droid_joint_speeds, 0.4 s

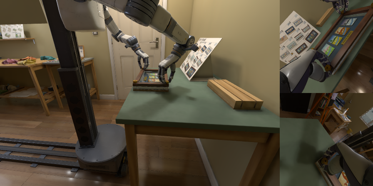R joints 64 31 -90 69 89 -103 -155, 480 -241 862, 0 0 -100, -97 -26 0, 18, tips 15 29 124, 24 61 125, 6 62 125, -10 40 62, -20 39 56. L joints 25 53 -69 124 17 -54 43, 383 132 861, 0 1 -100, -83 56 1, 17, tips 15 -29 124, 25 -61 126, 7 -62 125, -10 -40 62, -21 -39 56. Torso joints 809. Base. Camera 302 -887 1078, 4 92 -40, 100 -6 -3

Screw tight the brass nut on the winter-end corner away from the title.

[-0.20, 0.26, 0.37, -0.03, 0.46, 0.41, 1.11, 0.97, 0.000, 0.000, 0.000, 0.000, 0.000, 0.000, 0.000, 0.000, 0.000, 0.000, 0.000, -0.004, -0.001, 0.000, -0.006, 0.91, 0.11, -0.76, -0.37, 1.86, 0.69, -2.31, 0.97, 0.000, 0.000, 0.000, 0.000, 0.000, 0.000, 0.000, 0.000, 0.000, 0.000, -0.001, -0.007, -0.001, 0.000, -0.005, -0.001, 0.000, 0.000, 0.000]
